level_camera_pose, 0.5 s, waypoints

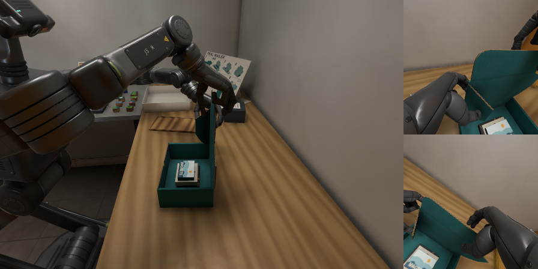R 36 254 561, 0 100 0, 100 0 8, 43, tips 15 15 124, 23 74 126, 8 73 125, -10 41 61, -21 39 56. L 24 364 690, -1 70 -71, -100 0 1, 47, tips 15 -11 124, 23 -74 123, 7 -73 125, -9 -40 61, -22 -39 56. Base. Camera 539, 0 51 86, 100 1 0
R509563390500600500600500508043t500500500i500500500m500500500r500500500l500500500 L506591422499570429400500501047t500500500i500500500m500500500r500500500l500500500 B500500500

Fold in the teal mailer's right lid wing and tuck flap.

R509563374499600508600500507050t500498500i500505499m498507500r500498504l500500503 L506587440492575434401500512041t501494501i501502502m500501501r500500503l500500503
